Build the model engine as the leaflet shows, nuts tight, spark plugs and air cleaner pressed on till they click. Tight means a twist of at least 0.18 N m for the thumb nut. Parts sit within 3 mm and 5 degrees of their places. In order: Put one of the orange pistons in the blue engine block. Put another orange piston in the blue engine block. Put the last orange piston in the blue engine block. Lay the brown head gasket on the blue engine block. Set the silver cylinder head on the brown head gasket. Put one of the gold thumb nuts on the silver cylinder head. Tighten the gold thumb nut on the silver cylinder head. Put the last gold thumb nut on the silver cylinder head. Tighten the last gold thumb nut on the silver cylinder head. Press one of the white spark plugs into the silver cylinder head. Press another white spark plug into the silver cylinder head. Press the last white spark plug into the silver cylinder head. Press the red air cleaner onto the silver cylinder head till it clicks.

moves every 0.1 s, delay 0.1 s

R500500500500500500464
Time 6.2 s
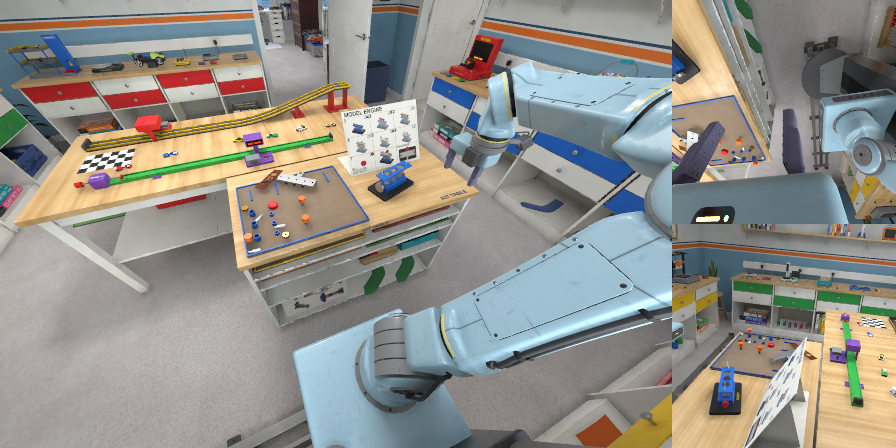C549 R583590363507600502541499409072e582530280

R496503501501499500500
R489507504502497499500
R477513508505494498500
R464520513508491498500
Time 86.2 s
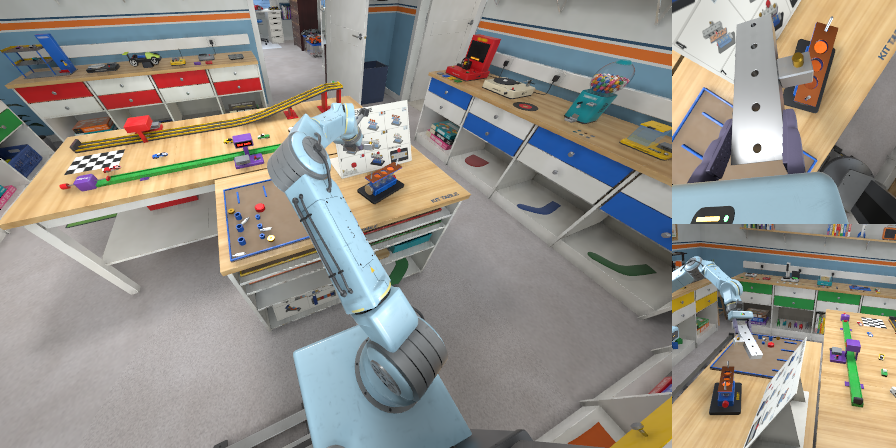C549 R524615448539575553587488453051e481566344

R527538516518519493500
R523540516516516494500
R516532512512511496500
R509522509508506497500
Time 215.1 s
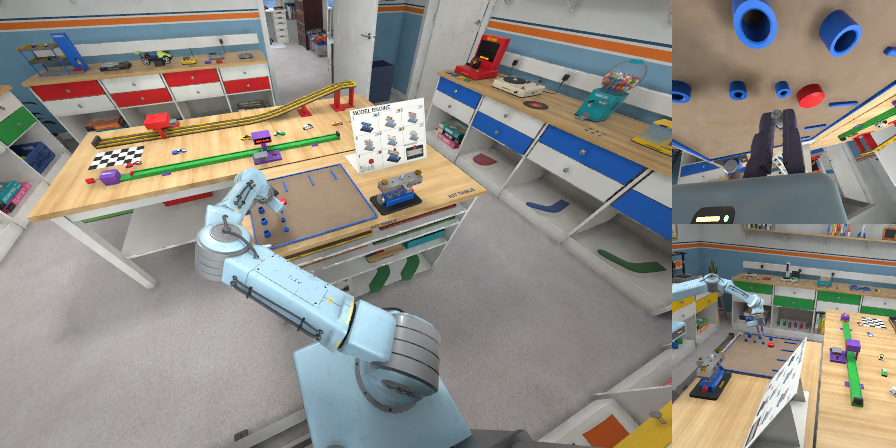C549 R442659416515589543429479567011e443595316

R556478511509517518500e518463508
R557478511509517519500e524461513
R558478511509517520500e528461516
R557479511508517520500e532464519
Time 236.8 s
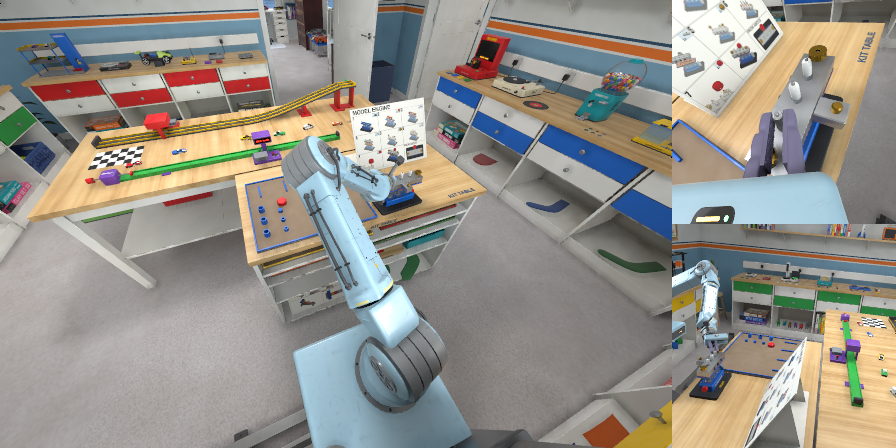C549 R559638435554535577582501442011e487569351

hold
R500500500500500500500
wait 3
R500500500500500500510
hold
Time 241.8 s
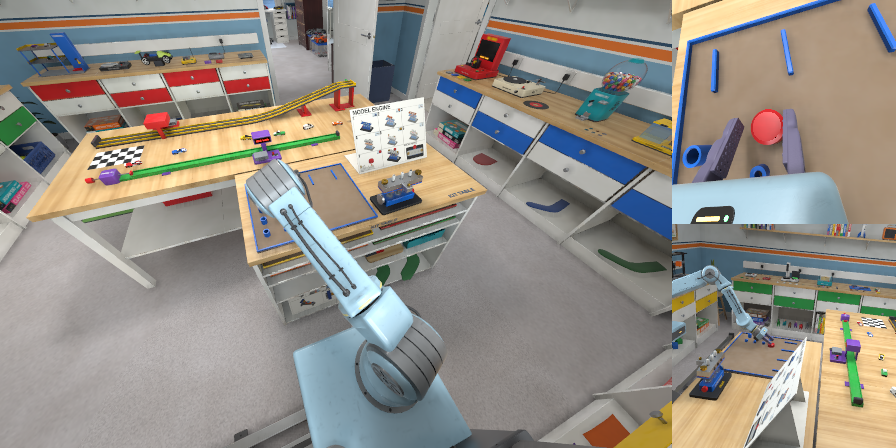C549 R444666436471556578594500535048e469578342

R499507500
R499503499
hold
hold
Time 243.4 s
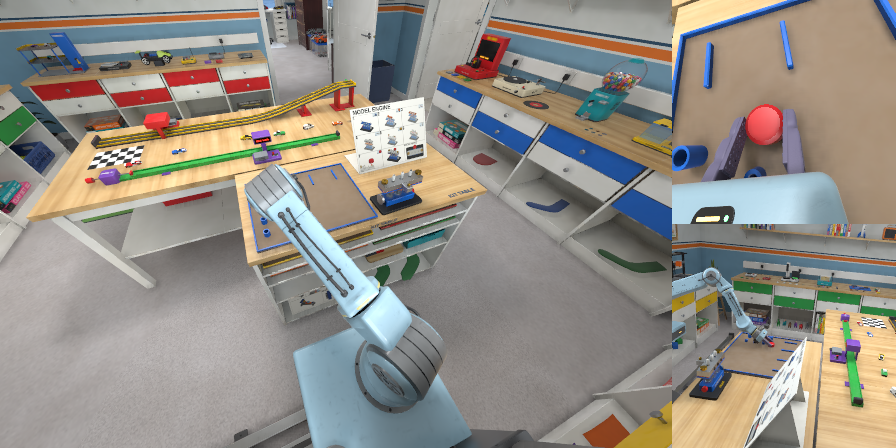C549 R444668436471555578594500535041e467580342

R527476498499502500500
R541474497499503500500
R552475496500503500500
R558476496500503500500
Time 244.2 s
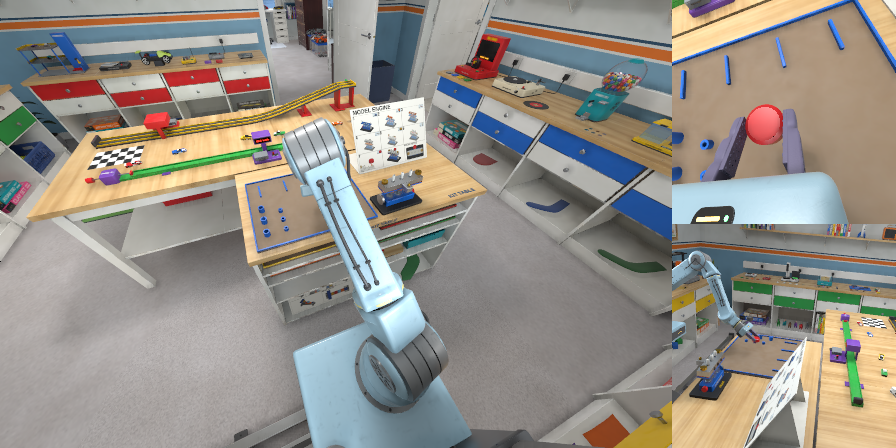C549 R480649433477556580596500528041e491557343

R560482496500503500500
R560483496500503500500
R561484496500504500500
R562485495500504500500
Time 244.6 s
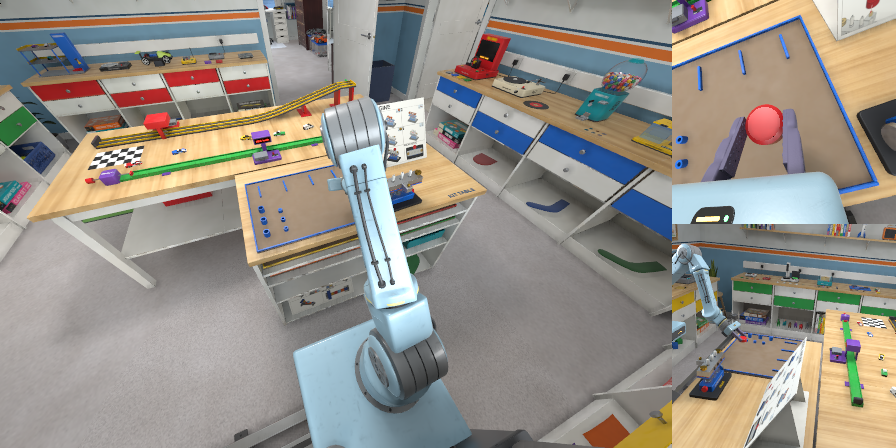C549 R510640431482556581598500522041e507548342

R561486496500504500500
R562486496500504500500e540490496
R561487495500504500500
R563488495500504500500
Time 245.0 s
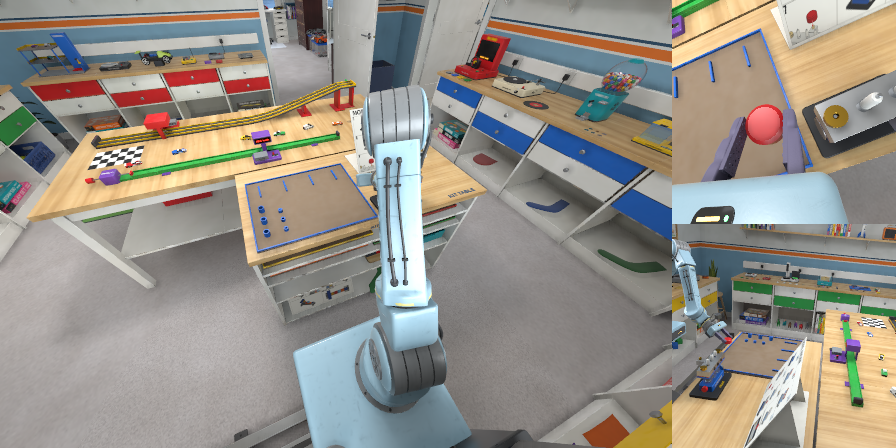C549 R538634429487556582599500516041e524542341

R561490495500503500500
R561493496501503500500
R558495496501504500500
R547503497500503500500
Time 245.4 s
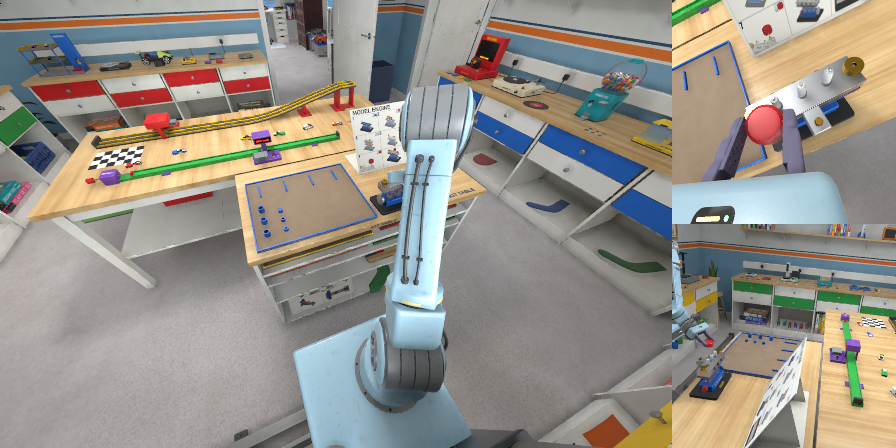C549 R564630428491555583599500511041e539541339

R535510497500502500500
R520513498
R507510500
R501506500
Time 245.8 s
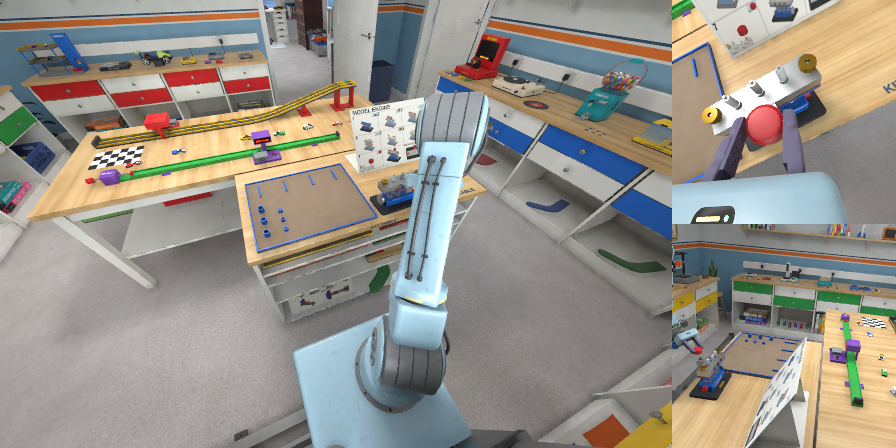C549 R577634427493555583600500508041e548544342

hold
hold
hold
R499502503
R498504505
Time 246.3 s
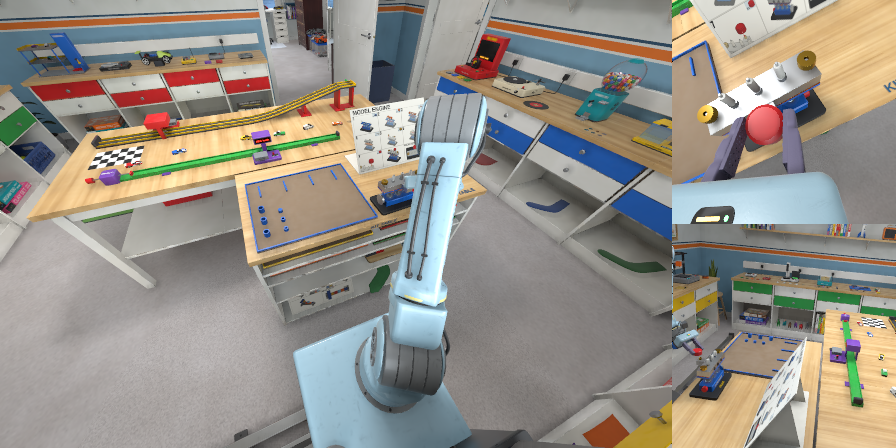C549 R577635427493555583600500508041e548545343

R498506507
R498507507
R498508505
R499507502
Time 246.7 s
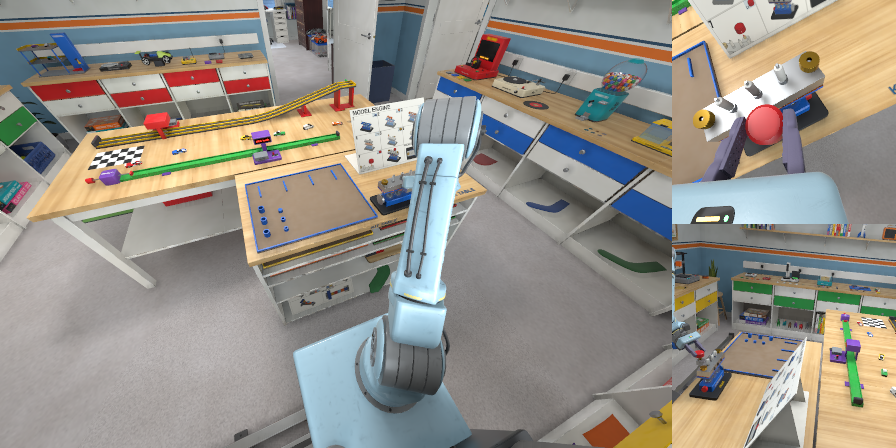C549 R577637429493555583600500508041e548547345

R500506501
R500505500
R500504500
R500503500
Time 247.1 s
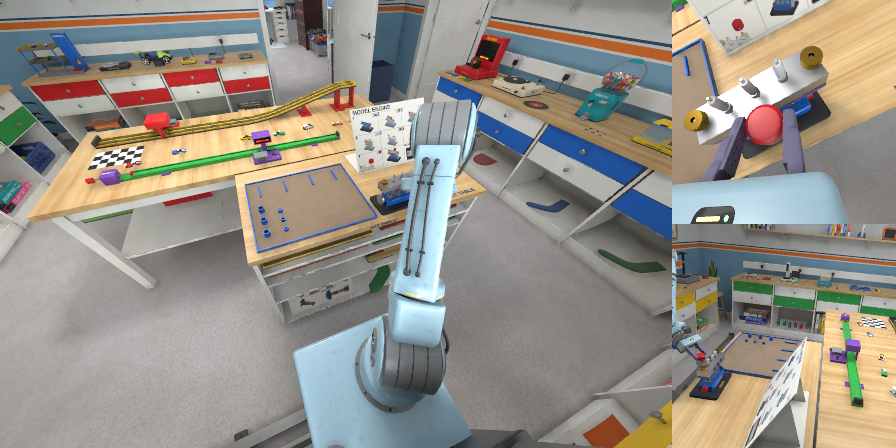C549 R576640430493555583600500508041e548549347

hold
hold
R500504500
R500507500
R500509500
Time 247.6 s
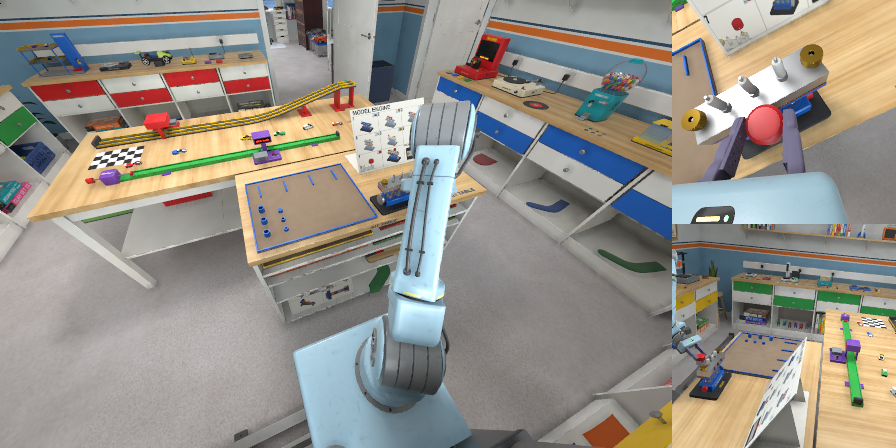C549 R576641430493555583600500508041e548550348

R500512500
R500515500
R500517500
R499517500
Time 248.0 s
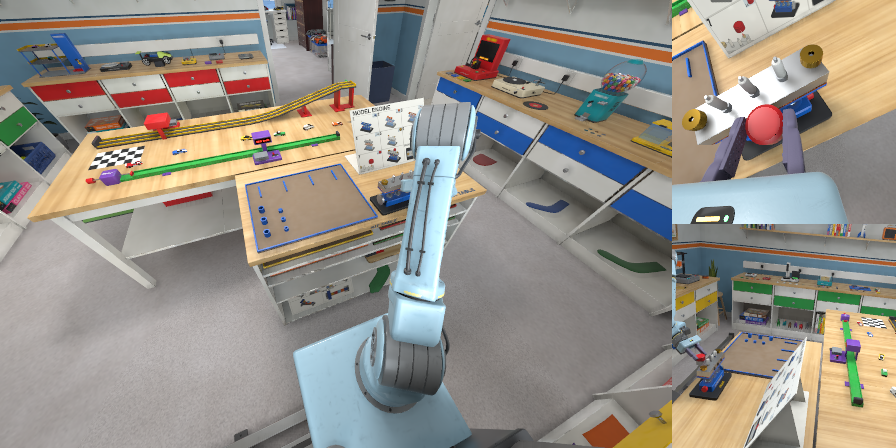C548 R577641430492553585600501508041e549551349

hold
hold
R499511500
R499506500
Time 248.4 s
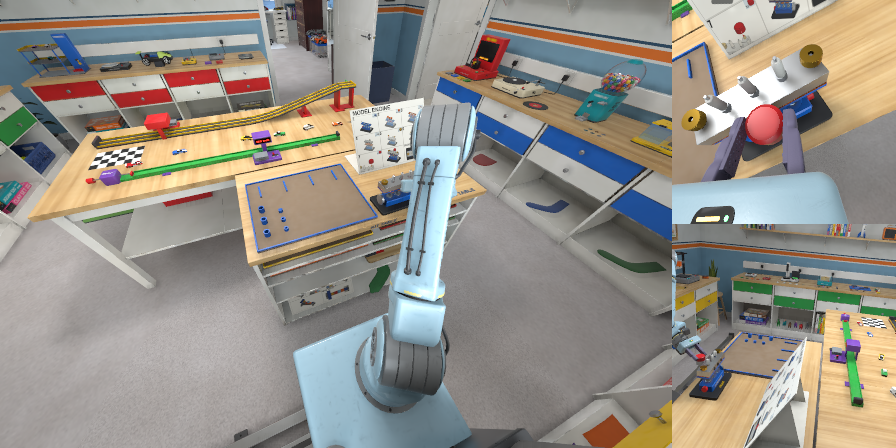C548 R577641431492552585600502508041e549551349

R499502500
R500499500
hold
hold
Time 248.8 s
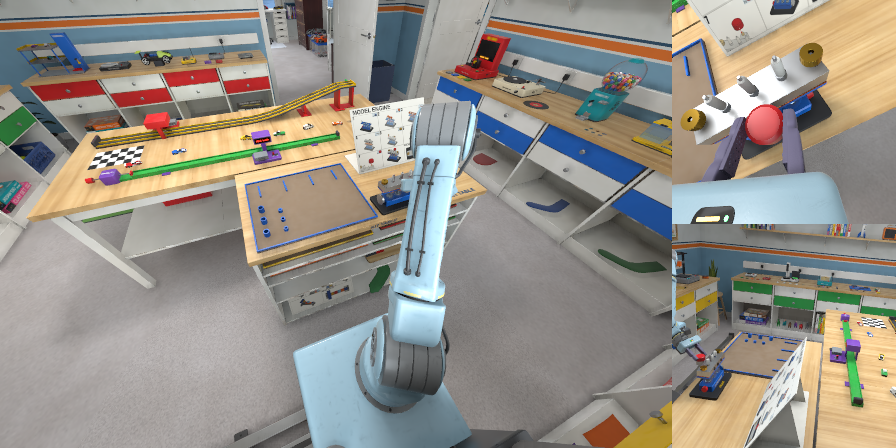C549 R577641430493555583600501508041e548550348

R499499500500500499510
hold
hold
R499499500
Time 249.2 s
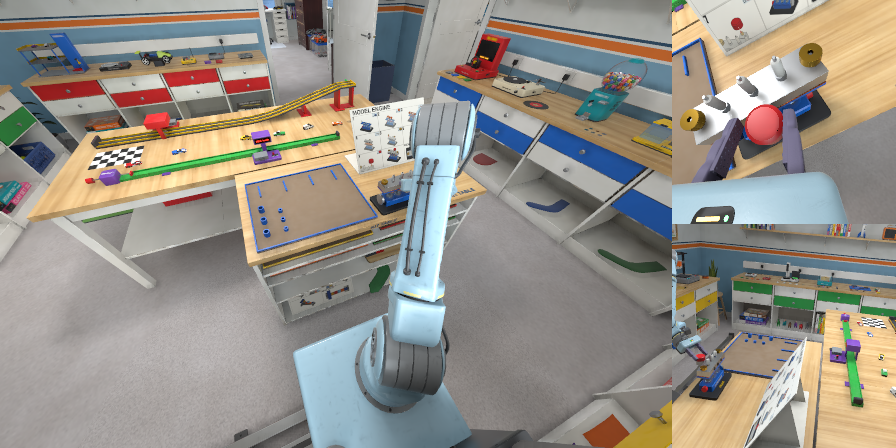C549 R577641430493555583600501508051e548550348

hold
R500498500
R501498500
hold
hold
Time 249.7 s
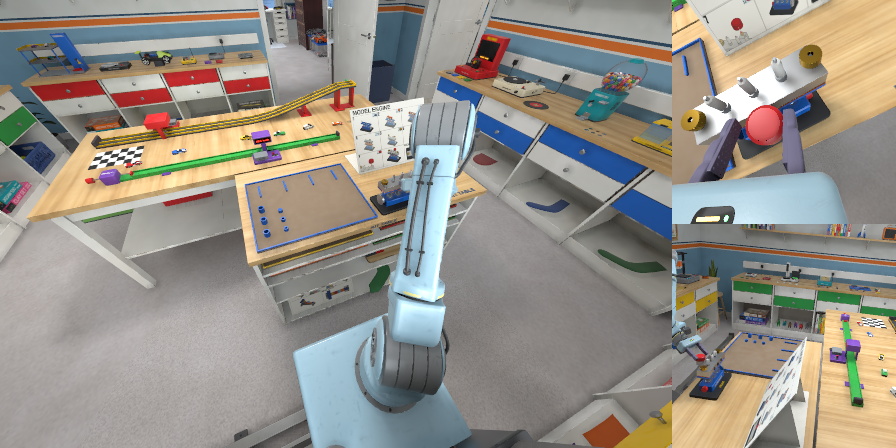C549 R577640430493555583600500508051e548550347

hold
R500494499
R500486498500500500509
R498474492
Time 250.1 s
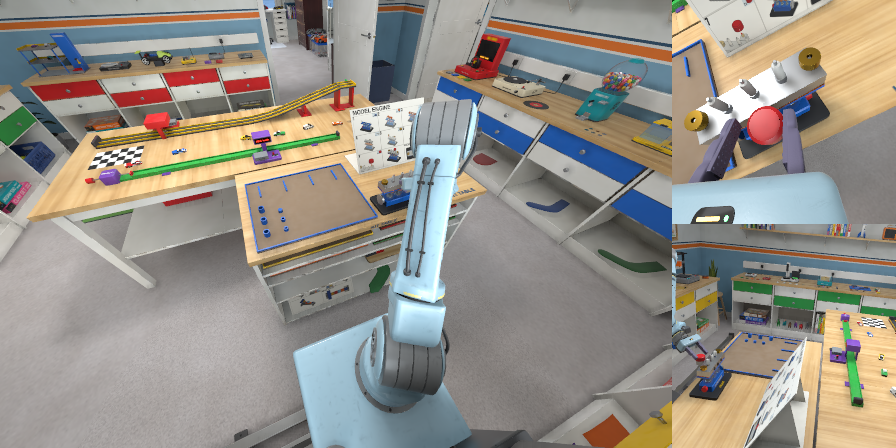C549 R577638430493555583600500508051e548549347

R495466484499500500500
R492466473
R490473466498500500500e494471462
R491487470
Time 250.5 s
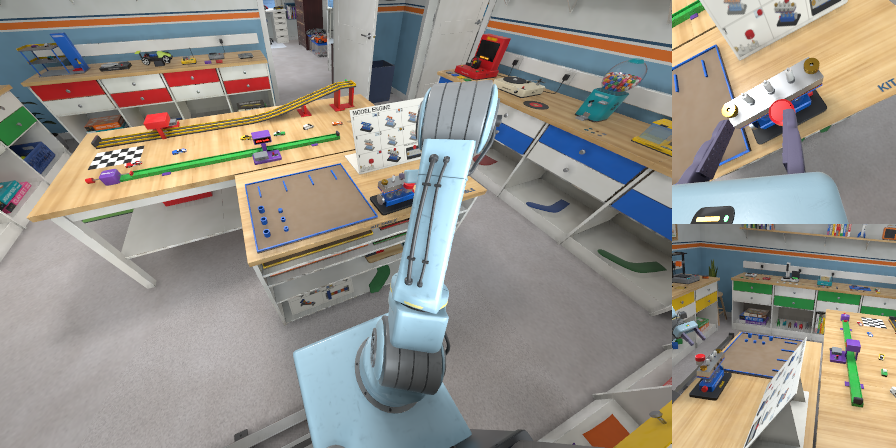C549 R574625421493556583600500508060e545539336

R493496479
R496502490499500500500
R499501497
hold
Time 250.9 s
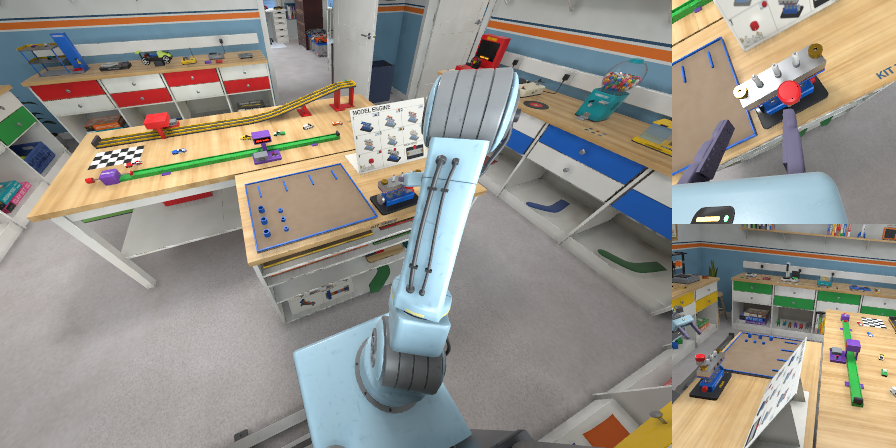C549 R572623413493557582600500508060e544533328

hold
hold
hold
hold
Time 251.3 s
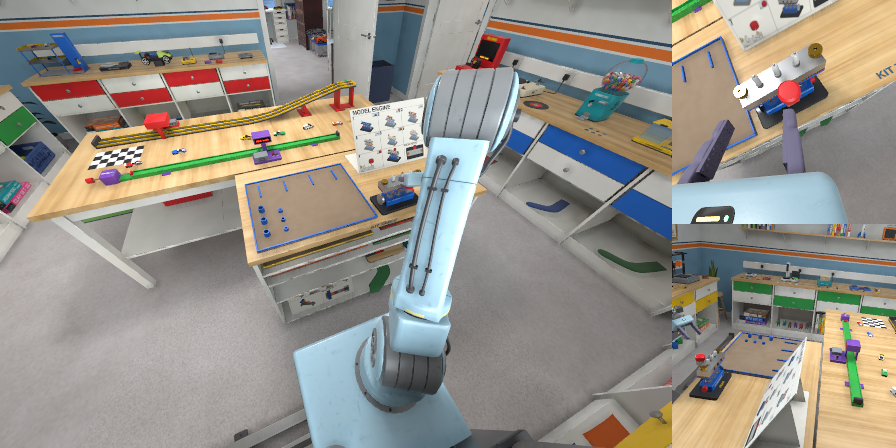C549 R572623413493557582600500508060e544533327

hold
hold
hold
hold
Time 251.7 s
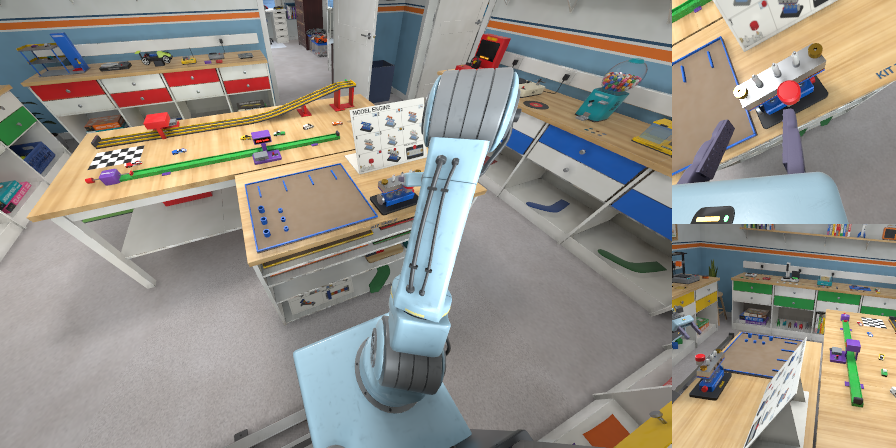C549 R572623413493557582600500508060e544533327

done
